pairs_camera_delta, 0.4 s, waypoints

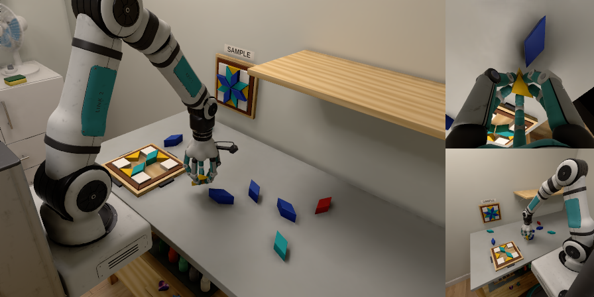R -67 92 1092, -3 85 52, -89 21 -41, 32, tips 0 -22 147, 21 -6 147, 15 18 147, -15 21 148, -22 -7 147. Base. Camera 722, 4 -85 -52

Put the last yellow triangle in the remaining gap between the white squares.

position x=-109 y=-32 z=+44 rotation rx=+1.3 ry=-17.9 rz=-10.4 grip=-15 thumb thumb_x=+0 thumb_y=+3 thumb_z=-1 index index_x=-5 index_y=-1 index_z=-2 middle middle_x=-6 middle_y=-3 middle_z=-2 ring ring_x=+6 ring_y=-5 ring_z=-3 little little_x=+3 little_y=+4 little_z=-2 | base forward=+0 left=+0 turn_left=+0.0
